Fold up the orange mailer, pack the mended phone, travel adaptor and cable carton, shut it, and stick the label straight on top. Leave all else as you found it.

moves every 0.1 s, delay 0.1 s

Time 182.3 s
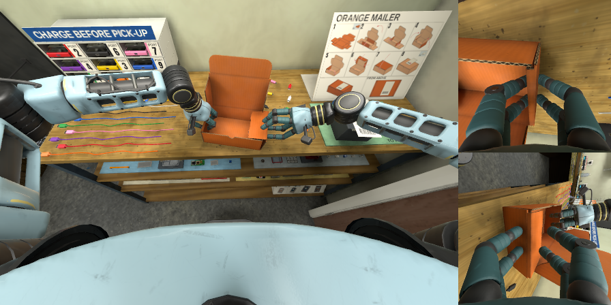C561 R532604332413549511451413506036t519474631i519527631m481514631r481472631e621554266 L477614345517595526402513517003t519510630i519491629m481489630r481509630e402548294

R503503499502500510500m500495500
R502503499501500507500m500495500 Lt500482491i500527484m500530481
R501502499m500495500
R501502499t499503499i500497499m500498499r500504499
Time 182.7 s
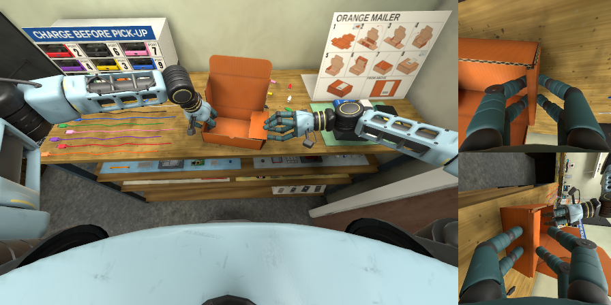C561 R533605332408537511463407504036t519474631i519527631m481509631r481473631e621557265 L477614345517595526402513516003t519510630i519491629m481489630r481509630e402548294

Rt499512497i500483495m500487493r500517495
Rt500520493i500471489m500476485r500529489
R499500500t500520492i500470487m500473482r500530487
Rt500508497i500487494m500481488r500519492
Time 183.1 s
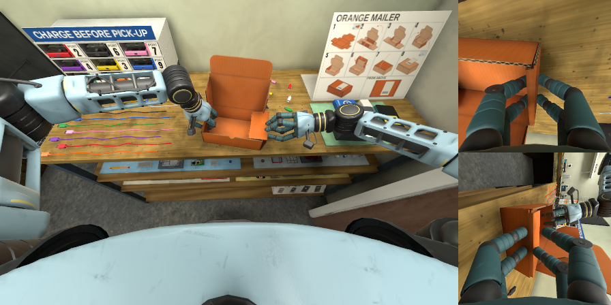C561 R534605332407536512465407505011t518485628i519513627m481503629r481482629e621557265 L477614345517595526402513516003t519510630i519491629m481489630r481509630e402548294

R497501500500500500500t500503500i500496500m500483491r500513495
Rt500497503i500506504m500491497r500504500
Rt500491504i500514506m500500502r500495503
Rm500500501
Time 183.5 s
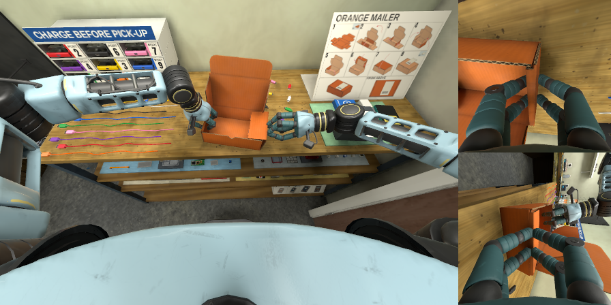C561 R534605332407535512465406504000t518491627i519505625m481500628r481488627e621557265 L477614345517595526402513516003t519510630i519491629m481489630r481509630e402548295

Rt500498501i500504502m500495498r500501500
Rt500510496i500486494m500484490r500516493
Rt500518492i500474487m500474482r500526487
Ri500478487m500474481r500524486
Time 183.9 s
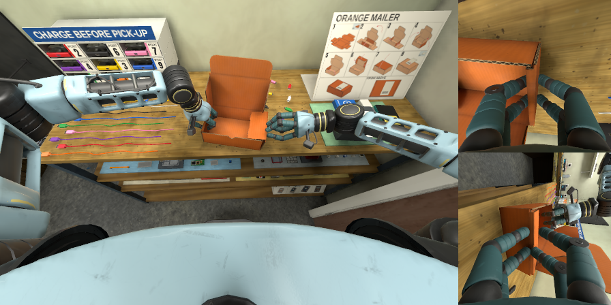C561 R534605332407535512465406504008t518487629i519511628m481500629r481487629e621557265 L477614345517595526402513516003t519510630i519491629m481489630r481509630e402548295

Rt500507496i500488493m500476483r500520489
Rt500501500i500498499m500484490r500511495
Rt500494502i500507503m500493496r500501500
Rt500489504i500515505m500501500r500492502
Rt500496504i500507505m500507502r500496503
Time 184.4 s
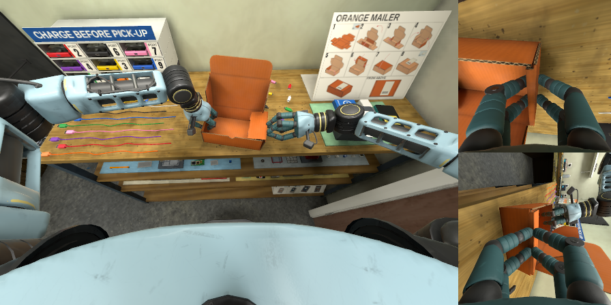C561 R534605332407535512465406504001t518489628i519506626m481500629r481487628e621557265 L477614345517595526402513516003t519510630i519491629m481489630r481509630e402548295

Rt500499503i500504504
Rt500502501i500500502r500499502
Rt500504500i500498501m500505502r500502501
Rt500505500i500496500m500505502r500503500
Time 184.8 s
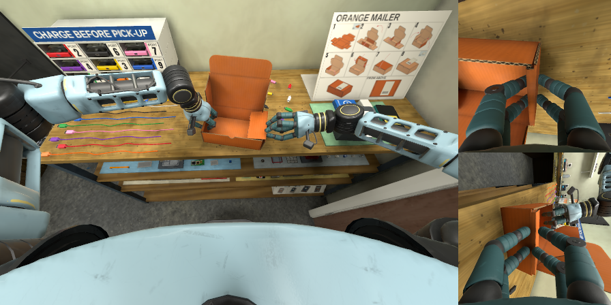C561 R534605332407535512465406505011t518486631i519513631m481503629r481484631e621557264 L477614345517595526402513516003t519510630i519491629m481489630r481509630e402548294

Rt500505500i500495500r500504500
Rt500505500i500495500r500504500
Rt500505500i500495500r500504500
Rt500505499i500495500r500505500 Lt500481490i500526484m500530480
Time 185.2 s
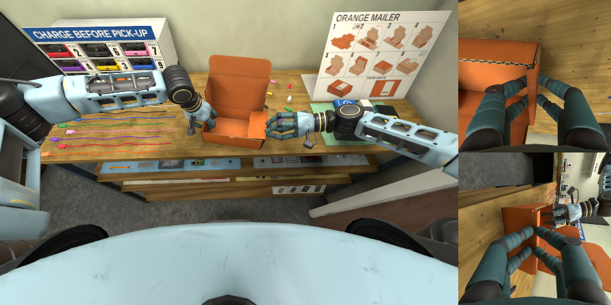C561 R534605332407535512465406505001t518491632i519508631m481505630r481488631e621557264 L477614345517595526402513516003t519510630i519491629m481489630r481509630e402548294

Rt500504499i500500499r500505500
Ri500500499r500505500
Rt500501500i500497499r500504500
Rt500506497i500488496m500493497r500508496
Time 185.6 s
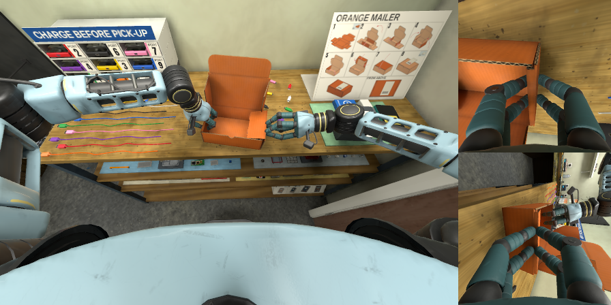C561 R534605332407536512465407505000t518495631i519509631m481507631r481491632e621557264 L477614345517595526402513516003t519510630i519491629m481490630r481509630e402548294

Rr500508496
Rt500506497i500488495m500491496r500509495
R496500499500500500500t500507497i500488494m500491496r500510495
R494500498500502500500i500487494m500490496r500511495
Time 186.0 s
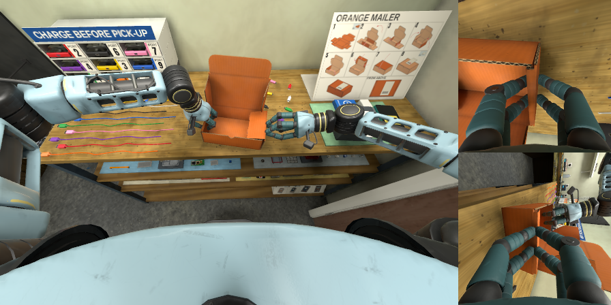C561 R534605332407536512465407505000t518495631i519507631m481505630r481493631e621557264 L477614345517595526402513516003t519510630i519491629m481489630r481509630e402548294

R493501497500504500500m500491496
R493503497500503499500t500505498i500490496m500494498r500507497e500506497
R493504498500502498500t500506498m500493497r500508497
Rt500507497i500488495m500492496r500509496 Li499525485
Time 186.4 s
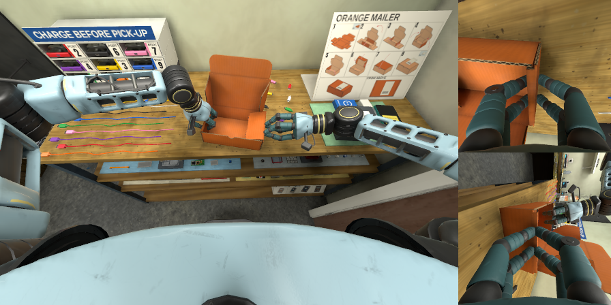C561 R533606332408536515465407506000t518495631i519507631m481505630r481493630e621557263 L477614345517595526402513516003t519510630i519491629m481489630r481509630e402548294

Ri500486493m500490495r500510495
Rt500505498i500490496m500494497r500507497
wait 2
R492504500499500494500
R489507501498500489500
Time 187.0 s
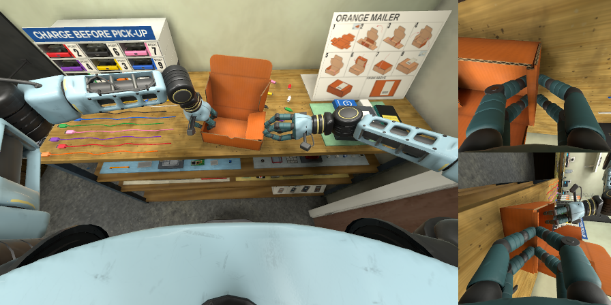C561 R532606332408537516464407506000t518496631i519507632m481505630r481493630e621558263 L477614345517595526402513517003t519510630i519491629m481489630r481509630e402548295

R489507501498500490500
hold
R491507500499500497500
hold
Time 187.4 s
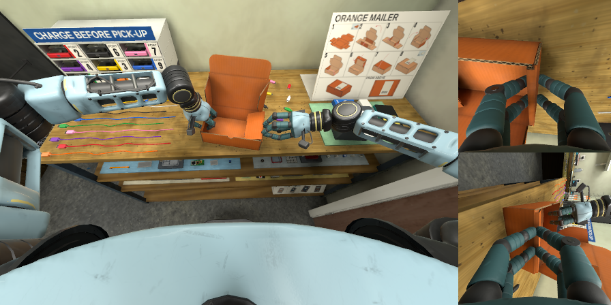C561 R531606333412545515456411507000t518496630i519508632m481507630r481494630e620557265 L477614346516595526402512516003t518510630i519491629m481489630r481509630e401548295

hold
hold
hold
R490508500498500488500
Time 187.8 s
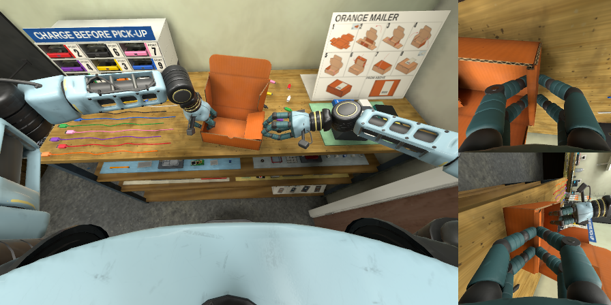C561 R531606333412546515455411507000t518497630i519508632m481507630r481495630e620557265 L477614346516595526402512516003t518510630i519491629m481489630r481509630e401548295

R490508500496500479500
R491508500496500480500i500488495
hold
R493508500
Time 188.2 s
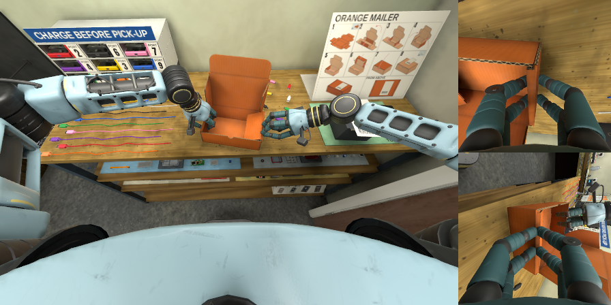C561 R531607333420559513442419509000t518497630i519509632m481509630r481495630e620555268 L477614346516595526402512516003t518510630i519491629m481489630r481509630e401548295

Li499525486m499531480r499471481
hold
hold
R492509500498500489500
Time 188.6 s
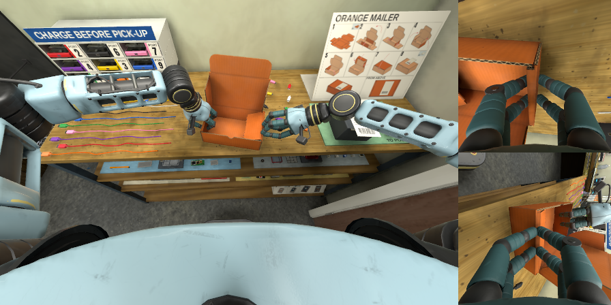C561 R531606333422561513439421510000t518497630i519509632m481508630r481496630e620554268 L477614346517595526402513516003t518510630i519491629m481489630r481509630e402548295

R492510500497500481500
R493510500497500481500
hold
hold
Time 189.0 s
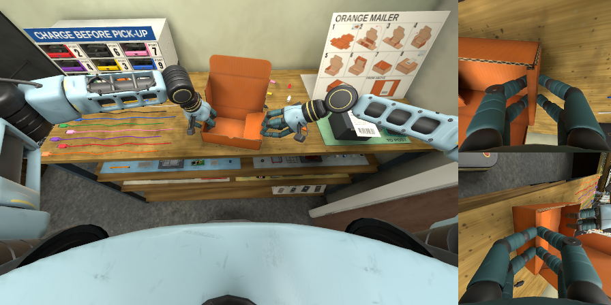C561 R531606333431572512429430511000t518497630i519510632m481508630r481496630e619552271 L477614346517595526402513516003t518510630i519491629m481489630r481509630e402548295

Rr500504498
hold
hold
R494512500497500489500e492494516
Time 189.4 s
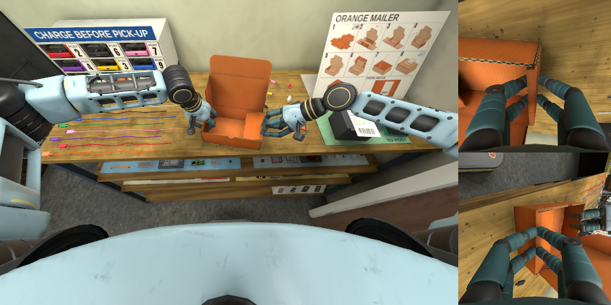C561 R531606333434574512427433512000t518497630i519510632m481508630r481496630e619552272 L477614346517595526402513516003t518510630i519491629m481489630r481509630e402548295

R493512500496500482500
R494512500497500482500
Lt501480490i499524486m499531480r499471481
hold
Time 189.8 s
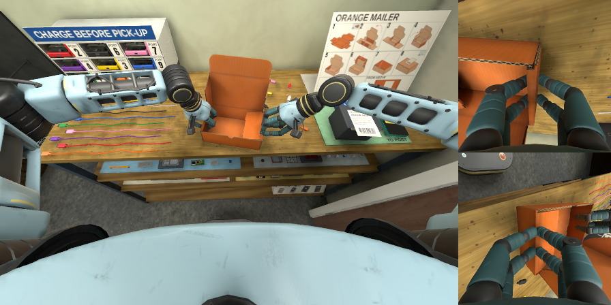C561 R531606333443582510419442513000t518498630i519509631m481508630r481495630e616549276 L477613346517595526402513516003t518510630i519491629m481489630r481509630e402548295

hold
hold
hold
hold
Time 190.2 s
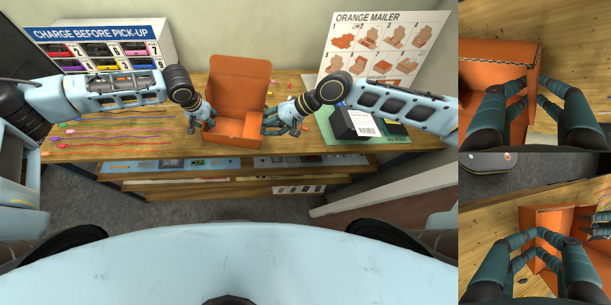C561 R531606333446583509418445513000t518498630i519509631m481507630r481496629e616548277 L477613346517595526402513516003t519510630i519491629m481489630r481509630e402548295

hold
R499506499501500509500t500500499i500491497m500494499r500501500
R501500498503500519500t500489501i500503499m500506500r500490501
R503498498504500523500t500479502i500517500m500519501r500478502
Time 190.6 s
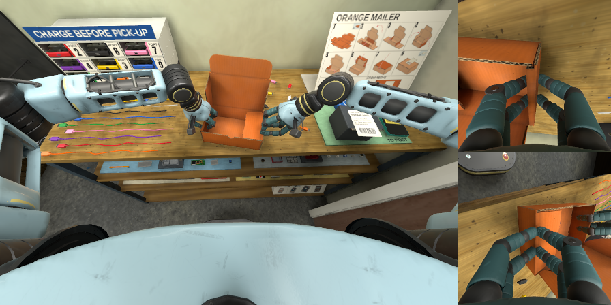C561 R531606332441580510421440513000t518497630i519509631m481507630r481496629e617548276 L477613345517595526402513517003t519510630i519491629m481489630r481509630e402548295

R504498498506500519500t500476501i500522500m500523501r500475501
R505498499507500513500t500482500i500520500m500520501r500481501
R506499500507501508500t500497500i500503500m500503500r500497500
R506499501506500504500t501500500i500499500m500499500r500500501
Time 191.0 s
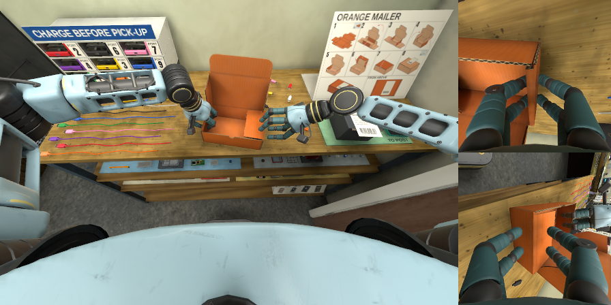C561 R532605332426565514435424508040t518472631i519529631m481528631r481472631e621552267 L477613345517595526402513516003t519510630i519491630m481489630r481509630e402547294

R505500501506500501500t500501500i500498500m500498500r500501500
R503500502506500498500
R502500501505500496500
R501500502505501493500
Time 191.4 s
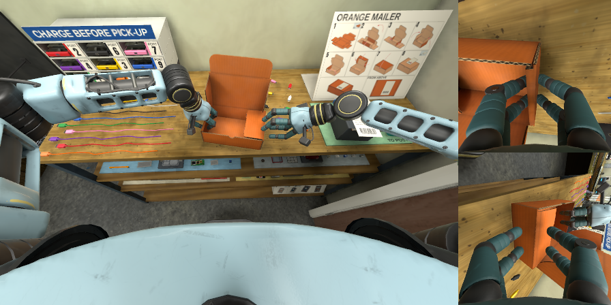C561 R533605332425563519436423503037t518473631i519526631m481526631r481473631e622552264 L477613345517595526402513516003t519510630i519491630m481489630r481509630e402547294

R500500502504501491500
R498500502503501491500
R497500502503501491500
R497500501
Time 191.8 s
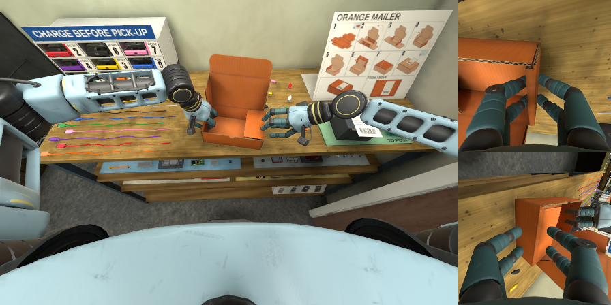C561 R534605333431569522429429500037t518473631i519527631m481526631r481473631e622551265 L477613345517595526402513516003t519510630i519491630m481489630r481509630e402547294

R498500500501501496500
hold
hold
R500500500
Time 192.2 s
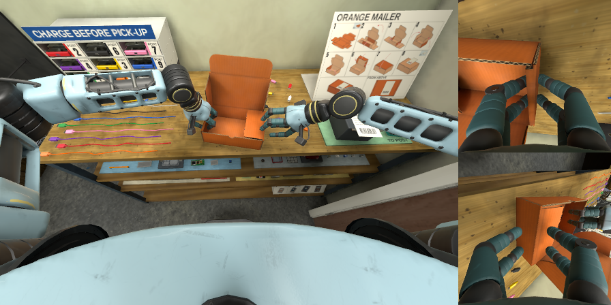C561 R533605334435572524426433500037t518473631i519527631m481526631r481473631e621551266 L477613345517595526402513516003t519510630i519491630m481489630r481509630e402547294

hold
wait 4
R493500499500501496500
R486500499500502490500
R482501499500503483500
